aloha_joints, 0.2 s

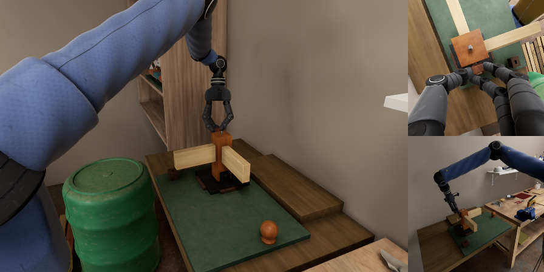R joints 119 -10 -136 65 -75 54 15, 843 75 221, -21 -20 -96, -71 70 1, 2, tips 0 -15 175, 15 22 178, -15 -4 173. Torso joints 720. Base. Camera 104 -658 606, 62 69 -38, 74 -68 -2
[2.081, -0.174, -2.381, 1.136, -1.317, 0.946, 0.266, 0.01, 0.000, -0.015, 0.175, 0.015, 0.022, 0.178, -0.015, -0.004, 0.173, 0.720, 0.000, 0.000, 0.000]

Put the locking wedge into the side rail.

[2.077, -0.173, -2.378, 1.139, -1.315, 0.939, 0.271, 0.00, 0.000, 0.002, 0.168, 0.015, -0.002, 0.168, -0.015, -0.009, 0.170, 0.720, 0.000, 0.000, 0.000]
